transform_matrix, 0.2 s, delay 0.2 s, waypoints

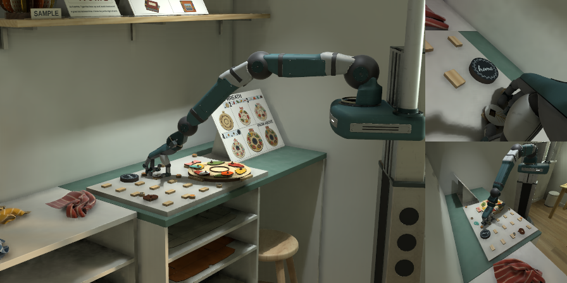R 780 -121 23, 5 13 -99, 93 -37 -1, 24, tips 16 20 107, 16 74 108, 6 43 74. Base. Camera 355 1946 676, 10 -97 -24, -99 -10 0
matrix: 0.368 0.929 0.045 0.780 0.920 -0.370 0.130 -0.121 0.138 -0.006 -0.990 0.023; gripper: 0.024; thumb: 0.016 0.020 0.107; index: 0.016 0.074 0.108; middle: 0.006 0.043 0.074
base: 0.000 0.000 0.000

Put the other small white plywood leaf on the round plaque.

matrix: 0.362 0.931 0.044 0.779 0.922 -0.364 0.127 -0.120 0.135 -0.006 -0.991 0.020; thumb: 0.016 0.019 0.106
